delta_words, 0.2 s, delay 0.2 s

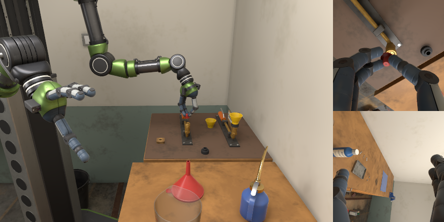R -163 198 414, 76 24 -60, 19 -97 -15, 126, tips 0 -75 146, 12 74 147, -12 74 147. L 98 436 1042, 0 100 1, 70 1 -71, 7, tips 0 9 144, 12 -17 147, -12 -13 147. Base. Camera 582, 0 38 93, 100 1 0

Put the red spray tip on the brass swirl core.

R right 0 tipaway 0t500500500i500500500m500500500 L right 1 up 2 near 7 tipaway 0 close 7t500496498i500500499m500505499 B500500500
